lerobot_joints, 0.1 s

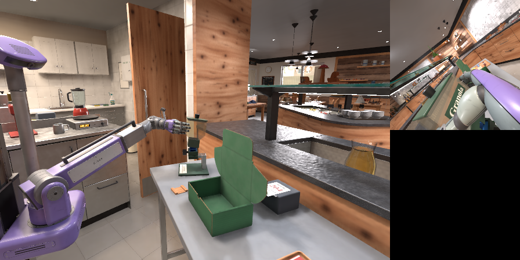R joints -31 107 120 -86 -84 153, 707 137 271, 96 -26 -13, -25 -96 11, 93, tips 15 -12 121, 21 108 115, 4 107 122, -13 110 117, -29 100 99. Torso joints 391. Base. Camera 343 -913 482, 35 91 -21, 93 -36 -1
{"j1.pos": -31.0, "j2.pos": 107.5, "j3.pos": 119.5, "j4.pos": -85.7, "j5.pos": -84.1, "j6.pos": 152.9, "grip.pos": 100, "thumb_x.pos": 15.4, "thumb_y.pos": -12.1, "thumb_z.pos": 121.4, "index_x.pos": 20.7, "index_y.pos": 108.4, "index_z.pos": 115.2, "middle_x.pos": 3.6, "middle_y.pos": 107.4, "middle_z.pos": 122.5, "ring_x.pos": -12.8, "ring_y.pos": 110.0, "ring_z.pos": 116.5, "little_x.pos": -28.9, "little_y.pos": 100.4, "little_z.pos": 99.2, "t1.pos": 391.2, "forward.pos": 0.0, "left.pos": 0.0, "turn_left.pos": 0.0}

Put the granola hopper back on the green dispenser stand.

{"j1.pos": -30.9, "j2.pos": 107.1, "j3.pos": 118.2, "j4.pos": -85.6, "j5.pos": -83.5, "j6.pos": 152.7, "grip.pos": 97, "thumb_x.pos": 12.5, "thumb_y.pos": 29.9, "thumb_z.pos": 120.4, "index_x.pos": 20.4, "index_y.pos": 85.4, "index_z.pos": 120.2, "middle_x.pos": 5.5, "middle_y.pos": 83.0, "middle_z.pos": 124.4, "ring_x.pos": -11.9, "ring_y.pos": 97.7, "ring_z.pos": 120.5, "little_x.pos": -28.7, "little_y.pos": 98.7, "little_z.pos": 100.2, "t1.pos": 391.4, "forward.pos": 0.1, "left.pos": 0.1, "turn_left.pos": 0.0}
